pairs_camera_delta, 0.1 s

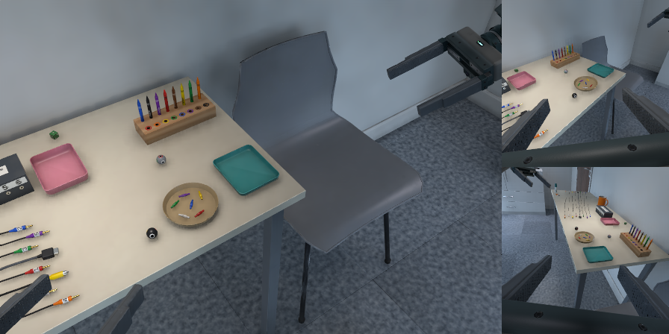R 314 -155 901, -89 45 13, -24 -69 69, 117. L -216 165 597, 23 -36 90, 97 4 -23, 128. Camera 1519, 0 -70 -71

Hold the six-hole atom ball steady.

R: position x=-59 y=+9 z=+13 rotation rx=+0.4 ry=+2.5 rz=-1.1 grip=-7 | L: position x=+0 y=+0 z=+1 rotation rx=+0.1 ry=+0.0 rz=+0.0
